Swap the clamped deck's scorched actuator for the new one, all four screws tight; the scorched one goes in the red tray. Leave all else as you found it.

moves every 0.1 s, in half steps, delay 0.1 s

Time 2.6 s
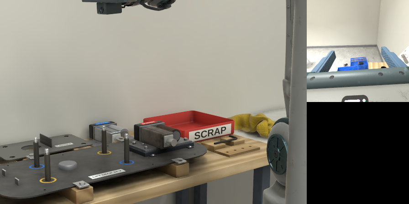C511 R463494465425507434434498575110e563462442

hold
R500500502
R493502507498504498500
R483506519497510495500
R472508532493514493500
R462512546490520490500
R453518559488528486500
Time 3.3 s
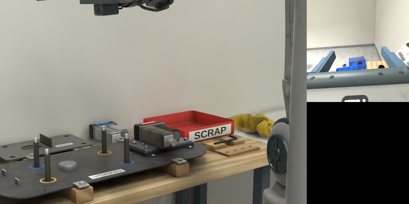C511 R459495469422508438438502579110e562462445

R447522572485534483500
R445522586481538483500
R442526602476544484500
R446530613472550483500
R453532620468552482500e494506550
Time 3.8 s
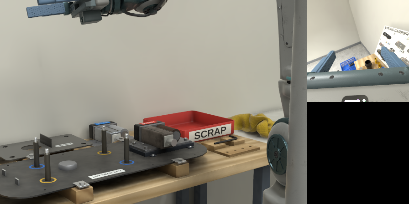C511 R445500489408513463466522592110e559463454

R462534627465556482500e498508557
R475538638460560483500e502510559
R485540635458562487500e500512557
R498542633457562489500e502514557
R514544630455562488500e507516556
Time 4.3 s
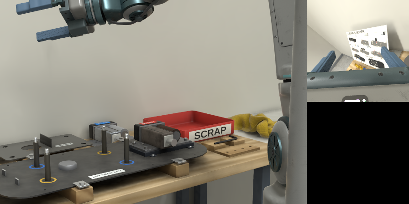C511 R436510523403522506518554582110e558465469

R528546624453562490500e511518555
R537546614454562494500e513520553
R546544601456560495500e514520551
R554544586458556495500e517518545
R557542573460552497500e515518541
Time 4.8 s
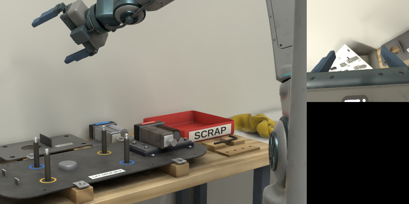C511 R443522554420540544556576533110e561470484

R555536560466548498500e514518537
R553534548468542497500e515516533
R551528537472536497500e514516527
R542524527478530498500e512514522
R533518518484524499500e511510518
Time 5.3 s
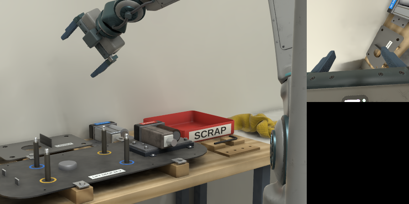C511 R457531569442558557561577483110e566475494

R524512512488518500500
R515508507492510499500
hold
hold
hold
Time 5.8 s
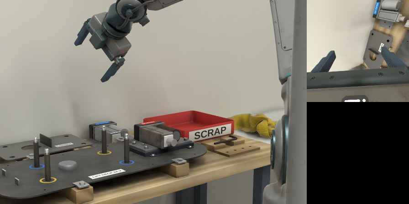C511 R463534572451564558559574468110e567476497

R500500500
R506508499494504499500e505506507
R515524496486512500500e509512518
R528540493476520498500e513518529
R539554484466528494500e516526537
R549562474457534493500e521534544
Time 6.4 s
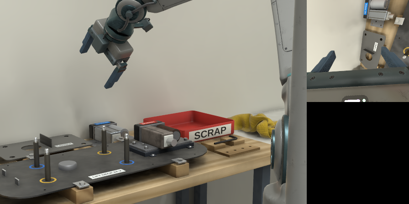C511 R467540571458572555555568452110e569479500

R559564465451538490500e526542551
R567560455449540487500e529548554
R570552445448538483500e532550552
R573538441450536481500e530552548
R571524441455532480500e531550542
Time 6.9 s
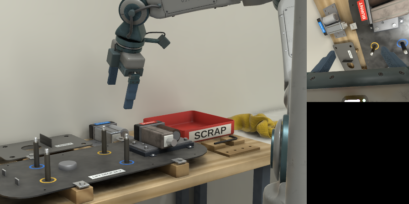C511 R484555559482594528537533413110e576489512

R568514447461526481500e528548535
R556506455468520482500e524540528
R542502469476514486500e517530521
R526500480485508491500e510518514
R512500492e505508505
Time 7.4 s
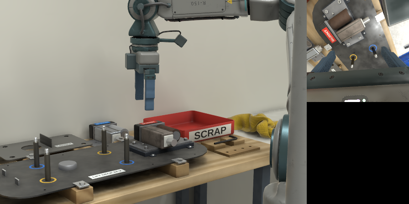C511 R498558548499600501521502402110e583500521

Re500502502
hold
hold
R500512500500500500460
R498528500500498500460
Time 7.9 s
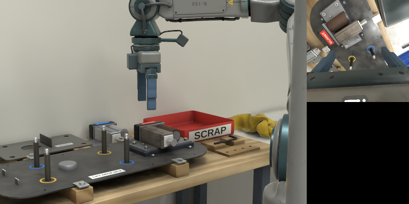C511 R499558547500600500520500402108e583501522

R498552500500498500460
R500570500500498500460e501528518
R500580500500498500464e502534523
R500578500e501532520
R500560500e500524514
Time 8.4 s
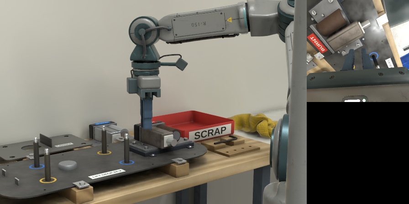C511 R499574547500600500522500402017e584507525

R500540500e498518510
R500520500
hold
hold
hold
R500504500500500498496
